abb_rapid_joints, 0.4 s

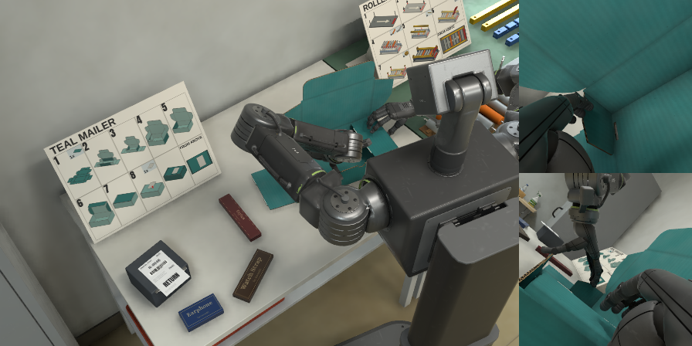R joints 80 52 -121 82 13 49 51, 493 -164 81, 9 59 -80, 12 79 60, 56, tips 11 8 107, 17 73 107, 3 80 106, -11 79 102, -23 80 90. L joints 92 16 -125 113 42 -79 130, 462 43 64, 4 1 -100, -96 -27 -4, 81, tips 13 31 89, 18 -110 90, 3 -111 90, -11 -111 87, -26 -106 69. Torso joints 791. Base. Camera -549 598 1391, 61 -22 -76, -39 -92 -5
T_ROB_R: MoveAbsJ [80.3,52.4,-121.5,82.2,12.9,48.6,51.1], vmax, fine, tool0;
T_ROB_R: g_MoveTo 55.9;
T_ROB_R: Set_thumb [10.6,8.3,106.9];
T_ROB_R: Set_index [17.1,73.2,107.1];
T_ROB_R: Set_middle [3.0,80.3,105.6];
T_ROB_R: Set_ring [-10.6,78.9,102.0];
T_ROB_R: Set_little [-23.1,79.6,90.0];
T_ROB_L: MoveAbsJ [92.5,16.2,-125.2,113.2,41.5,-79.3,129.8], vmax, fine, tool0;
T_ROB_L: g_MoveTo 80.6;
T_ROB_L: Set_thumb [13.4,31.2,89.3];
T_ROB_L: Set_index [17.8,-109.8,90.0];
T_ROB_L: Set_middle [3.3,-111.3,90.3];
T_ROB_L: Set_ring [-10.7,-111.0,87.5];
T_ROB_L: Set_little [-26.0,-105.6,69.3];
Set_torso [791.0];
Set_base [0.0,0.0,0.0];

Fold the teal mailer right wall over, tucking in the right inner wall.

T_ROB_R: MoveAbsJ [85.9,50.7,-126.6,85.0,7.2,41.8,57.2], vmax, fine, tool0;
T_ROB_R: g_MoveTo 63.4;
T_ROB_R: Set_thumb [13.1,3.3,105.8];
T_ROB_R: Set_index [17.1,77.1,105.9];
T_ROB_R: Set_middle [3.5,80.9,105.6];
T_ROB_R: Set_ring [-10.6,77.5,102.0];
T_ROB_R: Set_little [-23.1,79.2,90.3];
T_ROB_L: MoveAbsJ [91.7,15.8,-125.3,112.0,41.7,-78.6,129.6], vmax, fine, tool0;
T_ROB_L: Set_thumb [16.7,31.2,89.2];
T_ROB_L: Set_index [17.8,-109.2,90.1];
T_ROB_L: Set_middle [4.4,-105.4,94.3];
T_ROB_L: Set_ring [-10.6,-110.7,88.1];
T_ROB_L: Set_little [-25.6,-105.1,69.8];
Set_base [0.0,0.1,0.0];
